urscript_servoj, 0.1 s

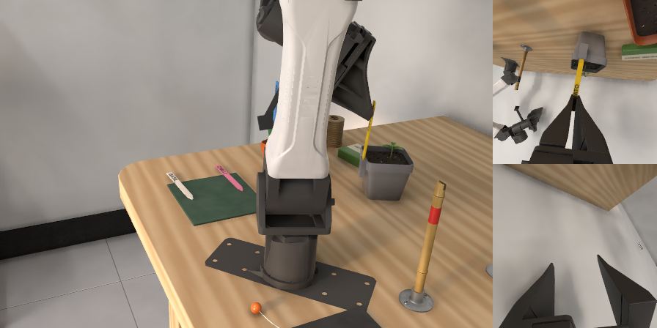R joints 7 -37 106 54 83 9, 301 -241 293, 81 23 -53, -14 97 20, 75. L joints -27 -12 122 80 31 -103, 286 277 139, 31 -81 -50, 93 36 1, 8. Camera -420 153 375, 83 36 -42, 41 -91 3
servoj([0.1269, -0.6541, 1.8527, 0.9395, 1.4472, 0.1573]) # right
rq_move(0) # right
servoj([-0.4771, -0.2050, 2.1288, 1.4038, 0.5348, -1.7947]) # left
rq_move(229) # left

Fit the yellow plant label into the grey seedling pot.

servoj([-0.4771, -0.1976, 2.1274, 1.4042, 0.5349, -1.7952]) # left
rq_move(255) # left
